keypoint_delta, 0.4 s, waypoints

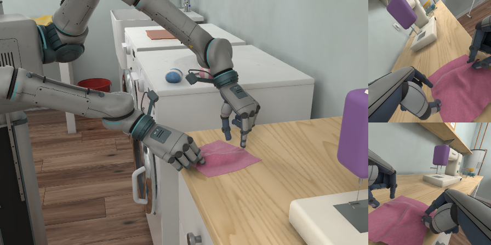R 26 455 849, 56 80 22, 62 -23 -75, 0, tips 21 42 122, 22 56 122, 6 28 81, -8 26 73, -17 29 64. L 129 435 942, -2 100 4, -65 -4 76, 11, tips 21 -26 122, 21 -75 124, 5 -28 81, -8 -26 73, -17 -29 64. Camera 1269, 0 38 92, 100 1 0

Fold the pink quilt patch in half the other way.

Rt500502499i500497499m500500500r500500500l500500500 L506513492505500496499499502t500500500m500500500r500500500l500500501
